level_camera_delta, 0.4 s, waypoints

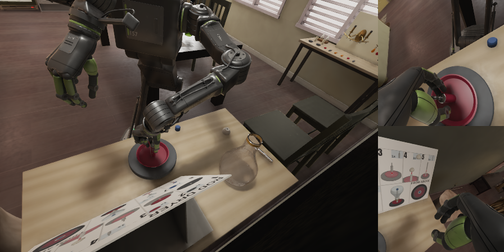R -213 288 345, -1 100 1, -42 0 -91, 19, tips 15 30 124, 24 64 125, 6 64 125, -10 40 66, -21 39 59. L -65 535 400, 13 98 -16, 62 -21 -75, 28, tips 15 -25 124, 24 -68 125, 7 -69 125, -10 -40 65, -21 -39 58. Base. Camera 1379, 10 71 70, 99 -13 0

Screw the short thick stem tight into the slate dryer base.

R500500500500500500501t500500500i500500500m500499500r500500500l501500500 L501501501501404501500t500500500i500500500m500500500r500500501l500500501 B500500500
